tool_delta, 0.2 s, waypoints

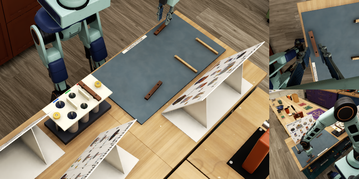R 266 1463 1480, 0 100 0, 80 0 -60, 31. Base. Camera 1539, 7 81 58, 100 -9 0

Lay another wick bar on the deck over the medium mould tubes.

R500501499500501500500 B500500500
